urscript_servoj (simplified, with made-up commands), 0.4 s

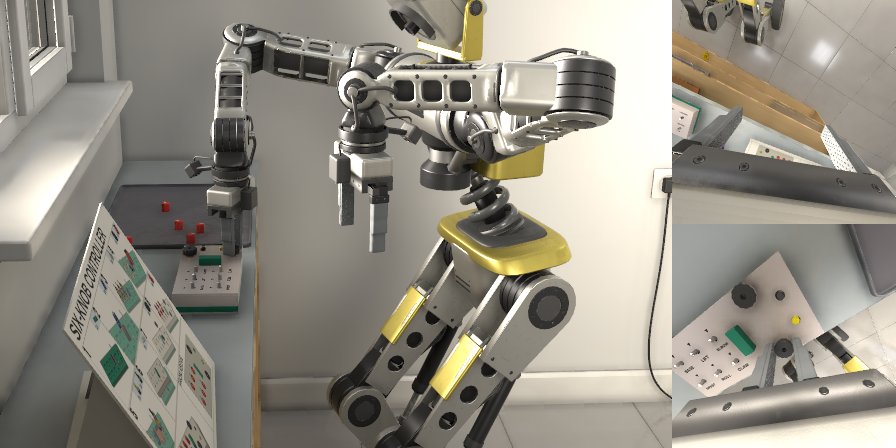R joints 102 30 -116 107 -86 68 111, 407 -108 60, 0 0 -100, -61 -79 0, 24. L joints -14 113 26 126 114 -85 43, 321 312 222, 0 0 -100, 0 100 0, 110. Torso joints 316. Base. Camera 830 1588 710, -33 -89 -33, -94 34 1
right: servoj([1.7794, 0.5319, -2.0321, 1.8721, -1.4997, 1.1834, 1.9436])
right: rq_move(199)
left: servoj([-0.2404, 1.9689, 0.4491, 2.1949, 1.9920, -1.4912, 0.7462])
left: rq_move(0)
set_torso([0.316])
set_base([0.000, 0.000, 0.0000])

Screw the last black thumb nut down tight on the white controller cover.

right: servoj([1.7962, 0.5295, -2.0528, 1.8716, -1.4812, 1.1622, 2.7743])
right: rq_move(255)
left: servoj([-0.2398, 1.9708, 0.4504, 2.1938, 1.9936, -1.4918, 0.7459])
